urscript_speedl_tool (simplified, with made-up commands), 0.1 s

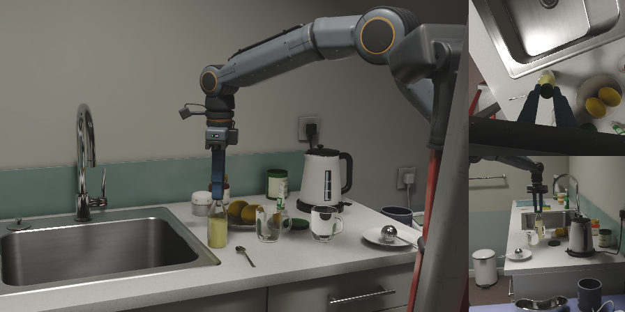R -33 371 1338, 0 100 0, 12 0 99, 26. Camera 513, 0 20 98, 100 -2 0

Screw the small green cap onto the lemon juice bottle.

speedl(in_tool([0.000, 0.000, 0.000, -0.02, -0.03, 0.30]), a=5)
rq_move(255)
